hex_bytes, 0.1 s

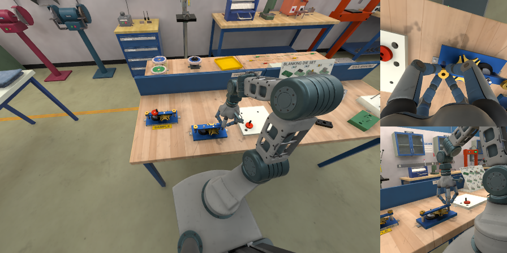R 208 601 473, 0 100 1, -90 0 43, 19, tips 0 -20 156, 19 0 157, 0 19 157, -19 0 157. Base. Camera 684, 0 80 60, 100 0 0

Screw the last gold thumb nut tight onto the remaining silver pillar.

80080080080D813A85F83800800800800800800800800800800800800800800800
